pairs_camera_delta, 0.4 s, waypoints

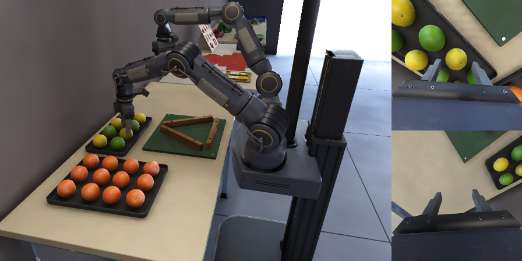R -151 -316 1410, -1 88 48, -68 35 -65, 68. L -295 -17 1220, -10 85 51, 42 50 -76, 68. Base. Camera 628, 1 -88 -48

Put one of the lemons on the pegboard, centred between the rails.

R: position x=+0 y=+0 z=+0 | L: position x=-2 y=+18 z=+12 | base forward=+0 left=+0 turn_left=+0.0
